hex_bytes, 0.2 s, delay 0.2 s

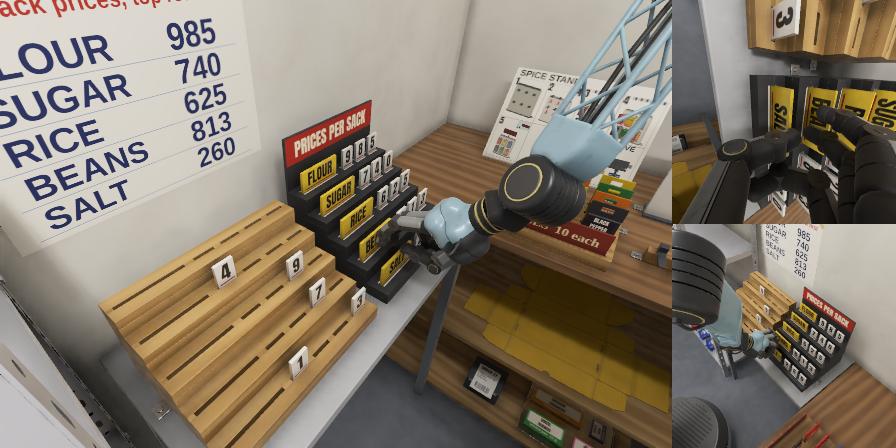R 147 477 531, -51 77 39, -60 -64 48, 4, tips 0 9 162, 30 51 178, 0 36 179, -30 -25 119. Camera 1364, 0 61 80, 100 -1 0

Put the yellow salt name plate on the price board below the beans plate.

7BD82875A800800800F83800800800800800800800800800800800800
